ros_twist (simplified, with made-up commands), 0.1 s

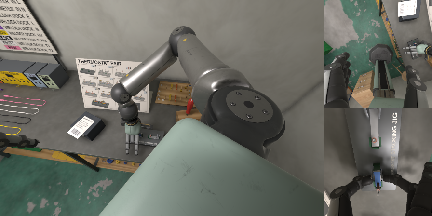R 402 -227 24, 1 -1 -100, -52 85 -1, 19, tips 0 -19 129, 23 102 130, 0 18 131, -23 101 131. L 398 102 403, 0 0 -100, 0 -100 0, 126, tips 0 76 145, 23 -74 147, 0 -74 147, -23 -74 147. Base. Head -52 52. Camera 101 -60 673, 38 -48 -79, -79 -62 0

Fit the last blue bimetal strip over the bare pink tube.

right_twist: {linear: {x: 0.004, y: 0.003, z: 0.112}, angular: {x: 0.00, y: 0.00, z: 0.00}}
right_gripper: {position: 0.020}
right_thumb: {thumb_x: 0.000, thumb_y: 0.000, thumb_z: 0.000}
right_index: {index_x: 0.000, index_y: 0.000, index_z: 0.000}
right_middle: {middle_x: 0.000, middle_y: 0.000, middle_z: 0.000}
right_ring: {ring_x: 0.000, ring_y: 0.000, ring_z: 0.000}
left_twist: {linear: {x: 0.000, y: 0.000, z: 0.000}, angular: {x: 0.00, y: 0.00, z: 0.00}}
left_gripper: {position: 0.126}
left_thumb: {thumb_x: 0.000, thumb_y: 0.000, thumb_z: 0.000}
left_index: {index_x: 0.000, index_y: 0.000, index_z: 0.000}
left_middle: {middle_x: 0.000, middle_y: 0.000, middle_z: 0.000}
left_ring: {ring_x: 0.000, ring_y: 0.000, ring_z: 0.000}
cmd_vel: {linear: {x: 0.000, y: 0.000}, angular: {z: 0.00}}
head: {pan: 0.00, tilt: 0.00}
